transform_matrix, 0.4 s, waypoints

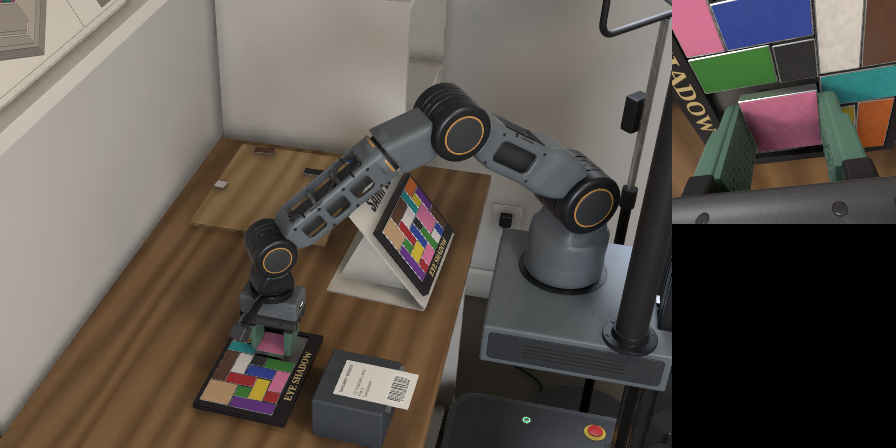R 509 320 32, 0 0 -100, 100 -3 0, 46. Base. Camera 110 1479 1111, 20 -80 -57, -97 -25 1
matrix: 0.028 1.000 -0.001 0.509 1.000 -0.028 0.001 0.320 0.001 -0.001 -1.000 0.032; gripper: 0.046
base: 0.000 0.000 0.000

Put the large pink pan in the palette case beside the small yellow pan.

matrix: 0.028 1.000 0.007 0.511 1.000 -0.028 0.003 0.324 0.003 0.007 -1.000 0.029; gripper: 0.036
